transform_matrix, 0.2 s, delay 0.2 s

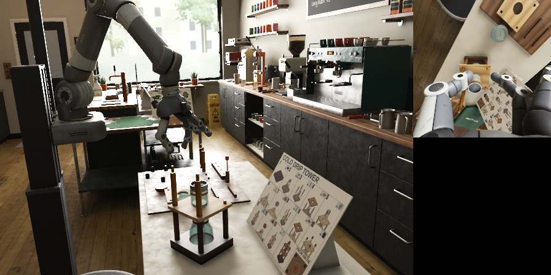R 381 -403 1114, 6 2 -100, 90 43 6, 38, tips 0 -31 175, 30 125 157, 0 30 178, -30 125 157. Base. Camera 119 -1527 1427, 30 92 -25, 95 -32 -4
matrix: -0.433 0.899 0.063 0.381 0.901 0.433 0.016 -0.403 -0.013 0.064 -0.998 1.114; gripper: 0.038; thumb: 0.000 -0.031 0.175; index: 0.030 0.125 0.157; middle: 0.000 0.030 0.178; ring: -0.030 0.125 0.157
base: 0.000 0.000 0.000

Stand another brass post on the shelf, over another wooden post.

matrix: -0.434 0.900 0.053 0.423 0.901 0.433 0.024 -0.313 -0.001 0.058 -0.998 1.106; gripper: 0.037; thumb: 0.000 -0.032 0.175; index: 0.030 0.124 0.157; ring: -0.030 0.124 0.157
